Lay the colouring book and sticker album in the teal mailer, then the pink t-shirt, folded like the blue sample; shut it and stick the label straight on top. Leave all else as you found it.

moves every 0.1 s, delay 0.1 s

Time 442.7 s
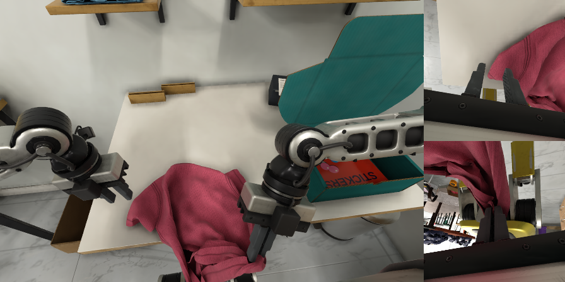C551 R521599261473577442596528492003e607546293 L448606291514599497598486513031e382558251 E492550

L504503492500503501500
L505503490500504501500
L505505489500504501500
L504506490500504501500
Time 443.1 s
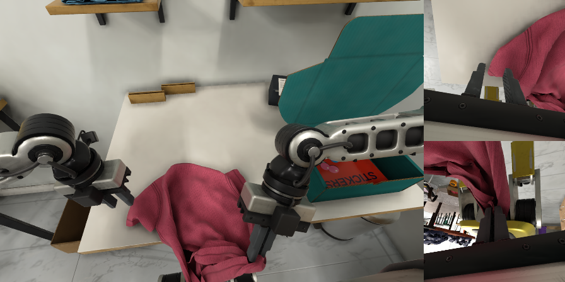C551 R521599261473577442596528492003e607546293 L450607288513599496599487508031e382558251 E492550

L504507491500505501500
L504508492500505501500
L503509494500504501500
L503510495
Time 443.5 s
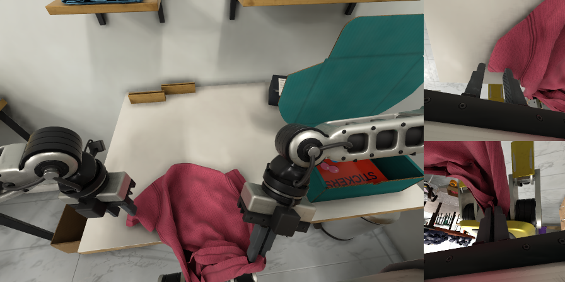C551 R521599261473577442596528492003e607546293 L452610284511599495599489501031e383560251 E492550

L502511496500501500500
L501511496
L501510497
L500508499
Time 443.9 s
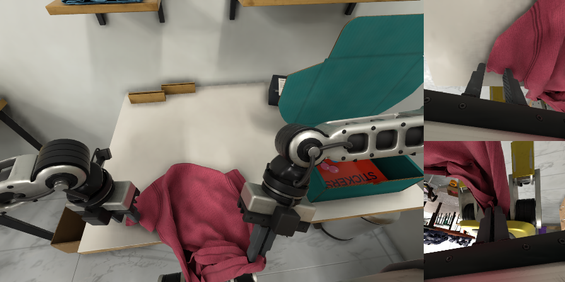C551 R521599261473577442596528492003e607546293 L453615282511599495599489499031e384562250 E492550

L500504500
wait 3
L500500500
L500501500
L500502500
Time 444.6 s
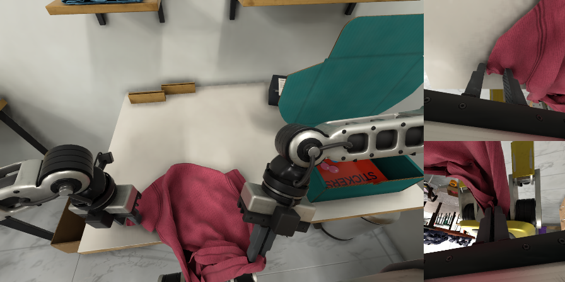C551 R521599261473577442596528492003e607546293 L453617282511599495599489499031e384563250 E492550

L500503500
hold
L500502500
L500502500
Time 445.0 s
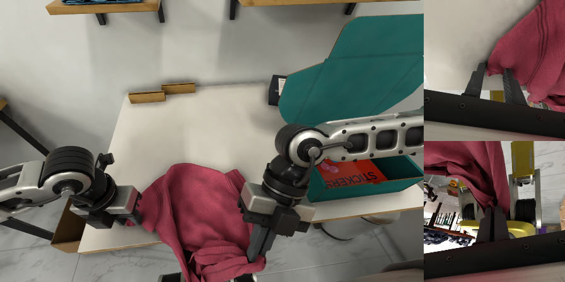C551 R521599261473577442596528492003e607546293 L453618282511599495599489499031e384563249 E492550

L500502500
L500501500500500500495
L501501500
L501501500
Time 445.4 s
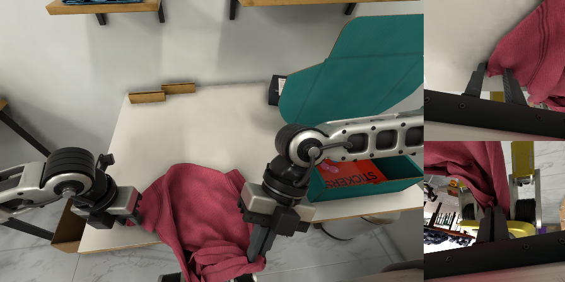C551 R521599261473577442596528492003e607546293 L453619282511599495599489499026e384563249 E492550

hold
L500502500
hold
L500502500500500500490
L501501500500500500490
L502502500499500500493
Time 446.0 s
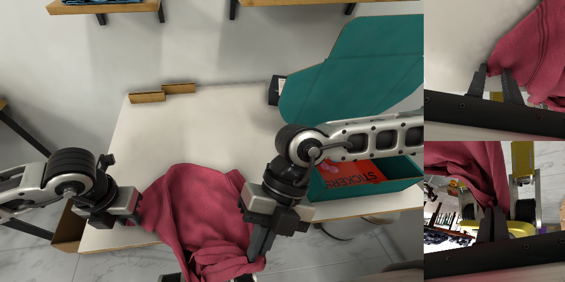C551 R521599261473577442596528492003e607547293 L453619282511599495599489499016e384564249 E492550

hold
L500501500500500500500
L500502500
L501502500500500500496
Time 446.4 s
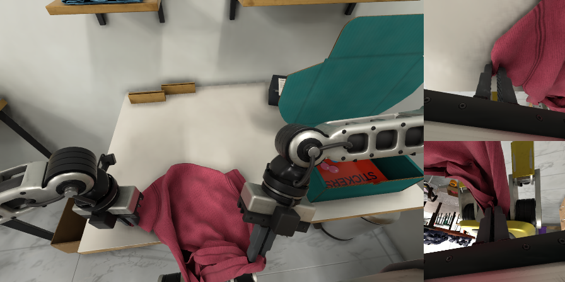C551 R521599261473577442596528492003e607547293 L454619282511599495599489499011e384564250 E492550

L501502500
L500503500500500500495
hold
hold
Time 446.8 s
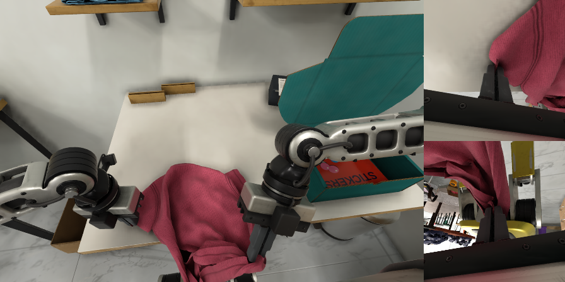C551 R521599261473577442596528492003e607547293 L454619282511599495599489499003e384564250 E492550

hold
L500503500
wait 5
R500502500 L499501501500499501500
R500504501 L498498503499498500500
R499505501 L496495505499497500500
R499506501 L494493507500496499500
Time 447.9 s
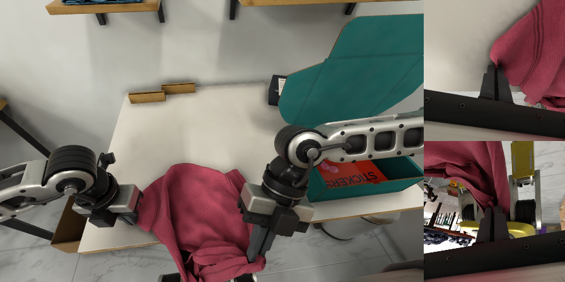C551 R521601261473577442596528492003e607547293 L453618283511599494599489501003e384564250 E492550

R500507501 L493493508501495499500
R500507501 L492495510501495499500
R500507501 L492497511501494499500
R500508501 L491499510501494499500
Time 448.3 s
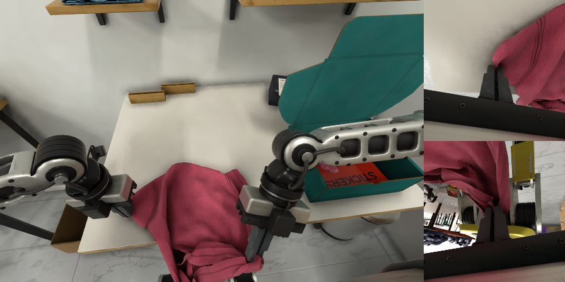C551 R521604261473577442596528492003e606548293 L450615287513599496599487508003e383561249 E492550

R500508500 L491499510501494499500
R500507501 L491499510502494499500
R500507501 L492499510502494500500
R500507501 L492499511501494500500
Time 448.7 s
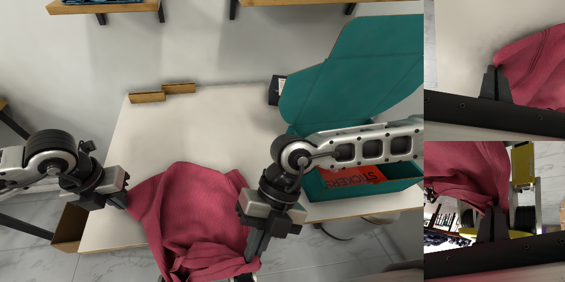C551 R521607262473577442596528492003e606550292 L446615291514599500598486517003e381560247 E492550

R500507501 L491499512501494499500
R500507501 L491499511502494499500
R500506500 L492500511502494499500
R500504500500500500510 L493500513501494499500
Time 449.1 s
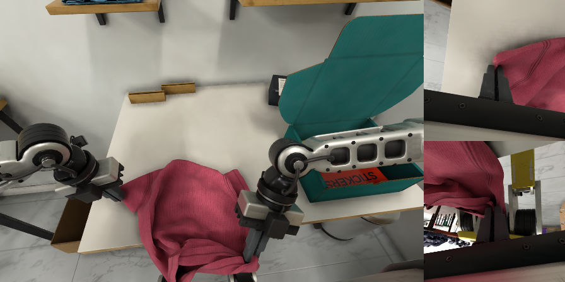C551 R521610262473577442596528492003e606551292 L442615296515599503595484525003e381559246 E492550

R499505499500500500506 L493500514501494499500
R499506498500500500516 L492500515501494499500
R500506498 L492501515501494499500
R502504498500500500526 L493501516501494499500
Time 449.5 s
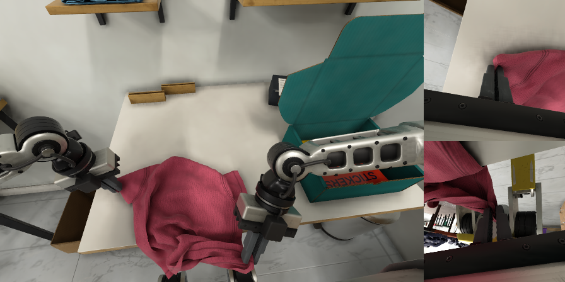C551 R520612261473577442596528492008e605552292 L439615302517598506593482534003e381558246 E492550

R504501499 L493501516501494499500
R506498501500500500528 L493502516501495499500
R508493502 L494502514500495499500
R510489503 L495502512500496500500
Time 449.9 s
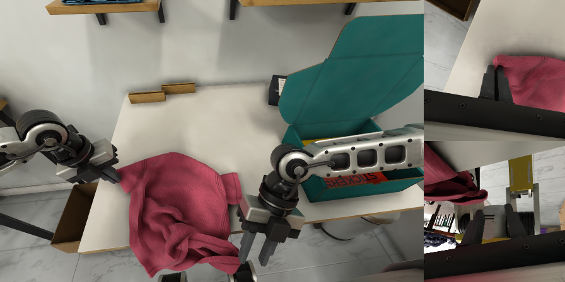C551 R523612261473577442596528492036e608551290 L436616310518598508589480542003e382559248 E492550

R508488503501500500500 L497501510501497500500
R505488503502500500500 L498501507501498500500
R505486504503499499500e504488500 L498501503500498500500
R506483506503499499500
